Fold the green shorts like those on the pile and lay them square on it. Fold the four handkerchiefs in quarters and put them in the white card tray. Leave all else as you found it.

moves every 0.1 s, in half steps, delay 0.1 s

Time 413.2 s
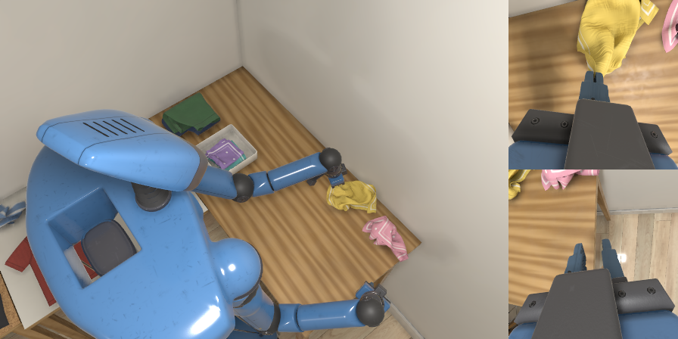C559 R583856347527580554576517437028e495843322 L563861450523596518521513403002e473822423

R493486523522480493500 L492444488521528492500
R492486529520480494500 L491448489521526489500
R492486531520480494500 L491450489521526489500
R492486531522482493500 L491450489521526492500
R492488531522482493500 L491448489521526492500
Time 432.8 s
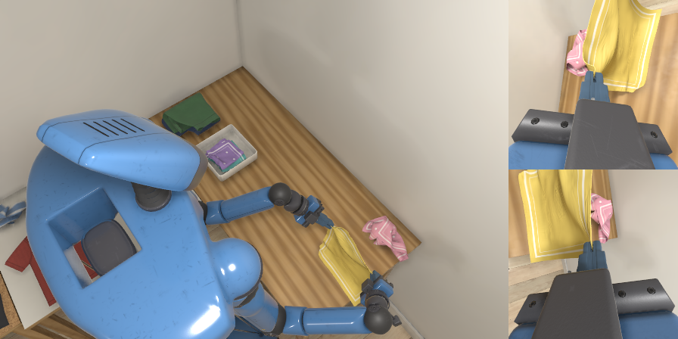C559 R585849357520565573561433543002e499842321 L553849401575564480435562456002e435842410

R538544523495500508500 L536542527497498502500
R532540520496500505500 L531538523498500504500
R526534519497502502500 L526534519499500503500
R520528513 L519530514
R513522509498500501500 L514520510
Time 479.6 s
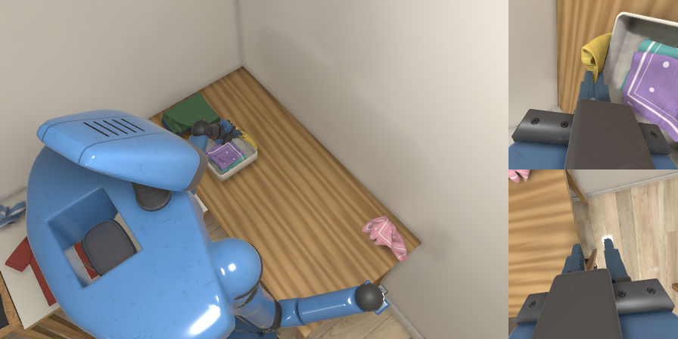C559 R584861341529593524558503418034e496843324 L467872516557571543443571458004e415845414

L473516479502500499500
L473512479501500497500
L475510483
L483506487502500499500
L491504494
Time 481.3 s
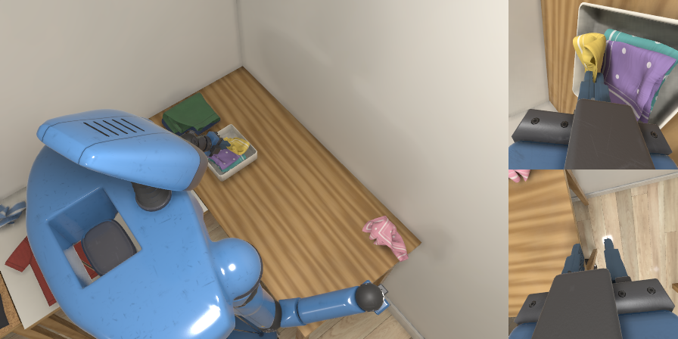C559 R584861341529593524558503418034e496843324 L455877507556571542443570458004e413845404

L478508483494500506500
L479512485492500510500
L480514487491500513500
L483514487490500514500
L485514488490500514500
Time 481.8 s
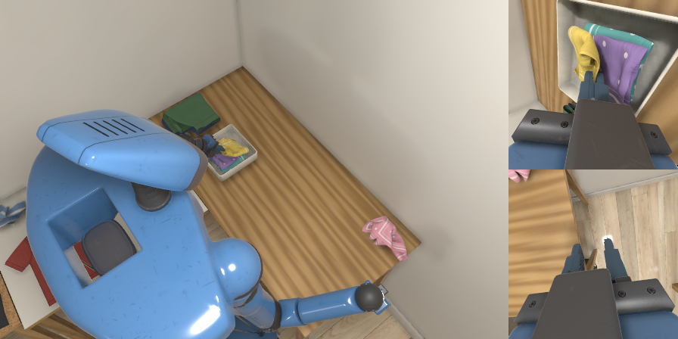C559 R584861341529593524558503418034e496843324 L449880503550578537437562453004e413845402

L485516491490500514500
L487518491490500514500
L491520494490500514500
L493516497493500511500
L496510498495500508500
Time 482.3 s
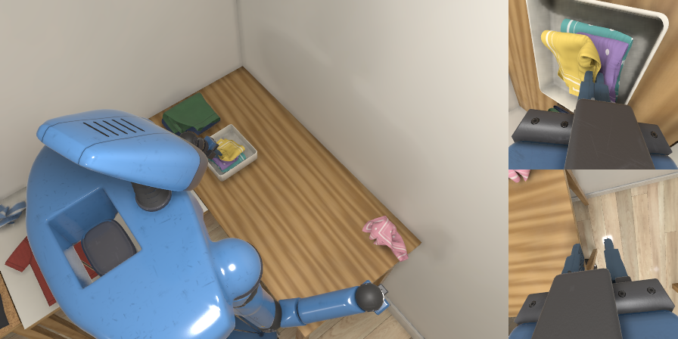C559 R584861341529593524558503418034e496843324 L446885501539587529430549448004e413845405

L498506497
L499502498498500501500
hold
hold
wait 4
L496500498502500499500
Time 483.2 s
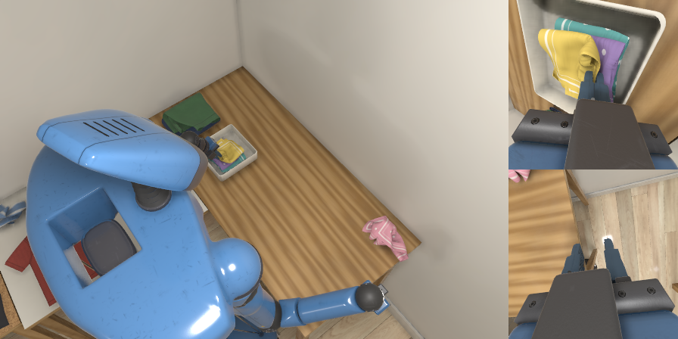C559 R584861341529593524558503418034e496843324 L445886500537589528429546447004e413845406

L492502495504500495500
L492502495
L495502496501500497500
hold
hold
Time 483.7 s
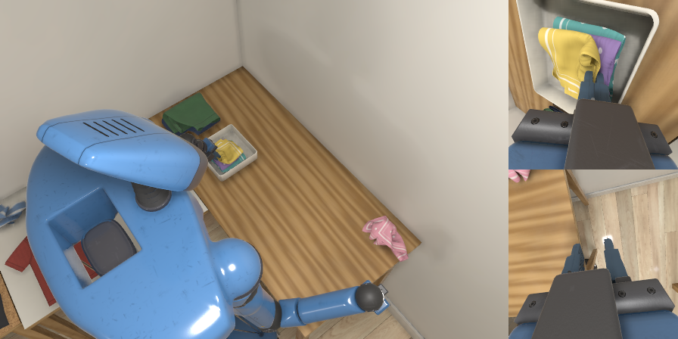C559 R584861341529592524558503418034e496843324 L444887500539587529430549448004e413845403

hold
hold
L499498498500500500522
hold
hold
hold
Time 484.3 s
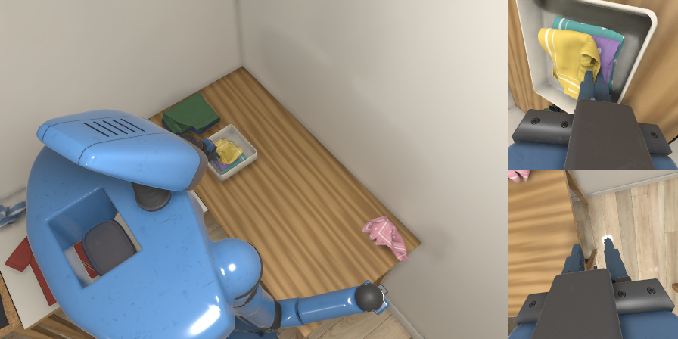C559 R584861341529592524558503418034e496843324 L444886499539587529430549448004e413845403

hold
hold
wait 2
L498500501499500503500
L497498499498500504500
L496496498495500508500
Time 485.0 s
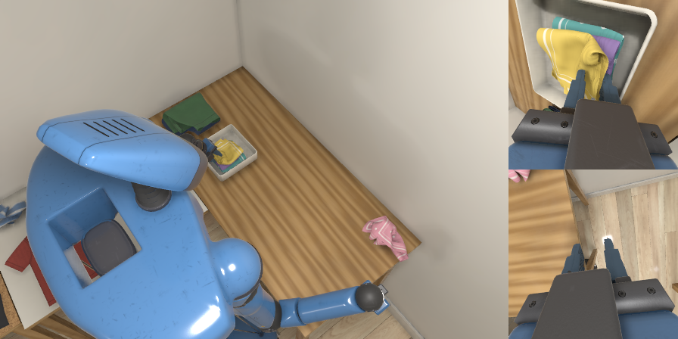C559 R584861341529592524558503418034e496843324 L444887499538588529430548448026e413845403

L495494496492500510500
L492490495494500509500
L491484494
L493476493498500501500
L494468494495500503500
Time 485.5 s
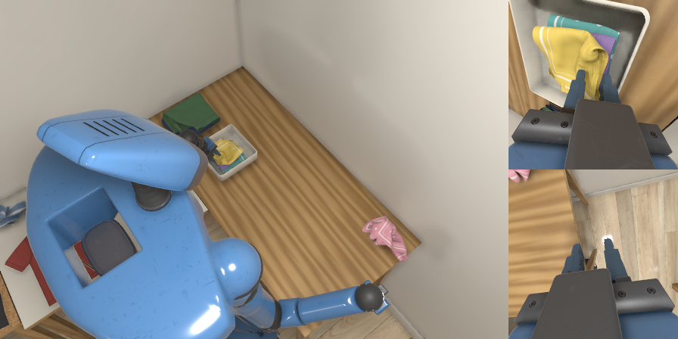C559 R584861341529593524558503418034e496843324 L442884498533591525427541446026e413845405

L501458497494500506500
L513448501495500508500
L529444505494500509500
L547444510492500510500
L550452511492500510500
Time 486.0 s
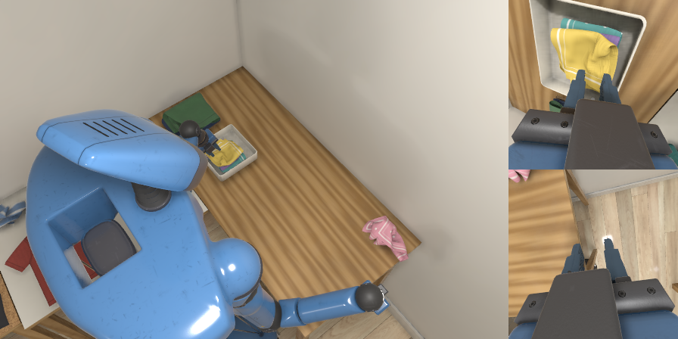C559 R584861341529592524558503418034e496843324 L445872498527594521425534444026e414845412

L543466508494500509500
L531480504496500505500
L513490501
hold
hold
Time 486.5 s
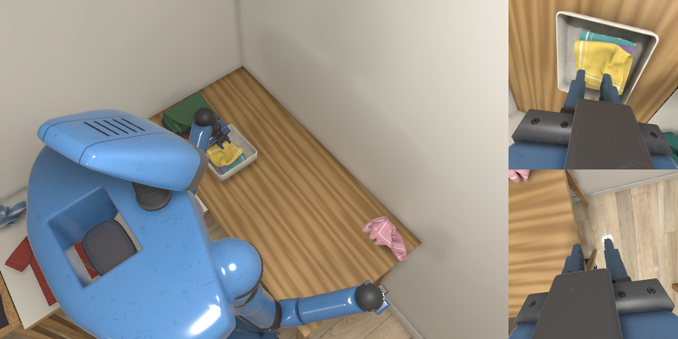C559 R584861341529593524558503418034e496843324 L455864500521596517423527442026e419844423

L500500500
R501500509498496501506 L510500496499500498503
R500502526496490500500 L523500488496502493500
R500504545493482500500 L537498476494502487500
R502506563491474501500 L552498467494502480500
